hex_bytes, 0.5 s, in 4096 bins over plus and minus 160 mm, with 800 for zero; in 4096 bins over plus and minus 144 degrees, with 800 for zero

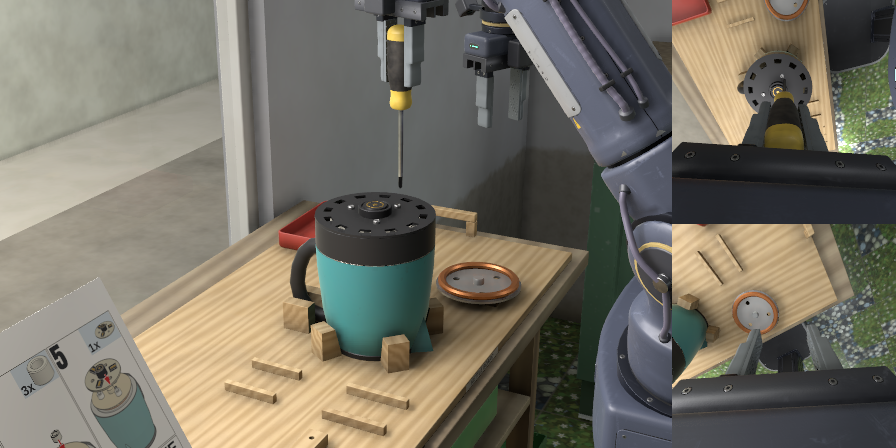R 228 399 1390, 0 100 0, 81 0 59, 50. L 73 288 1190, 1 100 0, 67 -1 -75, 29. Base. Camera 652, -1 38 93, 100 2 0

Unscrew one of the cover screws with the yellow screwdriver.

8008008008008008008BE7EC7F28A48007FA9EEFF9800800800
